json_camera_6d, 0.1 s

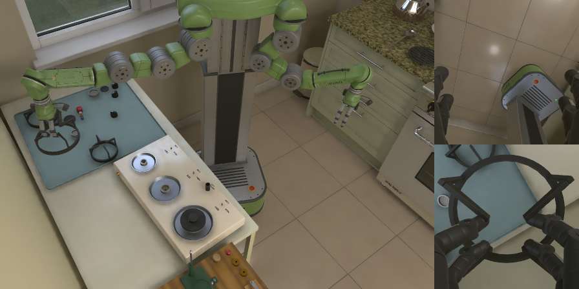R -660 -63 1595, -3 66 75, 2 75 -66, 40, tips 17 -27 145, 18 29 146, -18 29 146, -18 -29 146. L 628 -147 1915, -3 66 75, -61 59 -53, 126, tips 18 74 147, 18 -74 147, -18 -74 147, -18 74 147. Base. Camera 2235, 3 -66 -75
{"right": {"position": [-0.660, -0.063, 1.595], "rotation": [0.999, 0.001, 0.037, 0.024, 0.751, -0.660], "gripper": 0.040, "thumb": [0.017, -0.027, 0.145], "index": [0.018, 0.029, 0.146], "middle": [-0.018, 0.029, 0.146], "ring": [-0.018, -0.029, 0.146]}, "left": {"position": [0.628, -0.147, 1.915], "rotation": [0.790, 0.476, -0.386, -0.612, 0.586, -0.530], "gripper": 0.126, "thumb": [0.018, 0.074, 0.147], "index": [0.018, -0.074, 0.147], "middle": [-0.018, -0.074, 0.147], "ring": [-0.018, 0.074, 0.147]}, "base": [0.000, 0.000, 0.000]}

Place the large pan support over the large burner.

{"right": {"position": [-0.634, -0.050, 1.586], "rotation": [0.998, -0.020, 0.053, 0.050, 0.751, -0.659], "gripper": 0.025, "thumb": [0.019, 0.008, 0.129], "index": [0.014, -0.021, 0.118], "middle": [-0.022, -0.021, 0.117], "ring": [-0.022, 0.020, 0.118]}, "left": {"position": [0.629, -0.147, 1.916], "rotation": [0.790, 0.477, -0.384, -0.612, 0.586, -0.531], "gripper": 0.126, "thumb": [0.018, 0.074, 0.147], "index": [0.018, -0.074, 0.147], "middle": [-0.018, -0.074, 0.147], "ring": [-0.018, 0.074, 0.147]}, "base": [0.000, 0.000, 0.000]}
